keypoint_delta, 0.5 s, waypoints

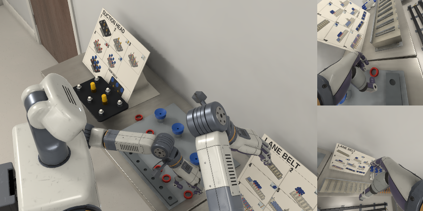R 181 926 736, 0 100 0, 96 0 28, 96, tips 15 -12 123, 21 106 124, 4 106 125, -13 107 122, -28 104 102. L 68 1420 985, 0 100 0, -91 0 41, 27, tips 16 -18 107, 16 -76 107, 6 -43 74, -10 -40 66, -21 -40 59. Base. Camera 1445, -2 70 71, 100 3 0

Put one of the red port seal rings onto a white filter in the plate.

R500500500t500500500 L500515500505500498496500502t501494500i501506500m500500500r500500500l500500500 B500500500
